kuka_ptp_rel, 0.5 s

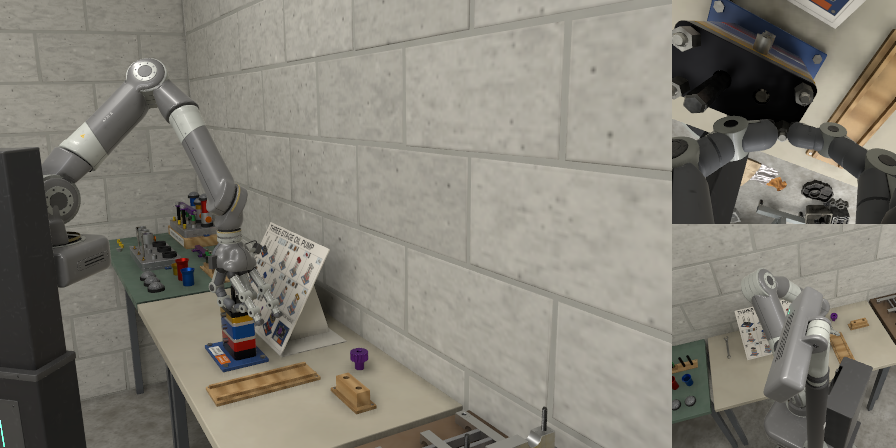R joints 26 44 -54 126 46 48 -20, 184 -407 140, 0 0 -100, -40 -91 0, 7, tips 0 -18 157, 30 119 161, 0 13 159, -30 119 161. Torso joints 868. Base. Camera -1094 -1044 645, 94 27 -21, 27 -96 -3

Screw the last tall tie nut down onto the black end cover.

PTP_REL {A1 -2.40, A2 3.16, A3 -3.59, A4 -0.21, A5 2.66, A6 3.70, A7 14.54}
GRIP(0.0)
SET_thumb({thumb_x 0.0, thumb_y 1.5, thumb_z -0.3})
SET_index({index_x 0.0, index_y -12.4, index_z 8.1})
SET_ring({ring_x 0.0, ring_y -13.1, ring_z 8.8})
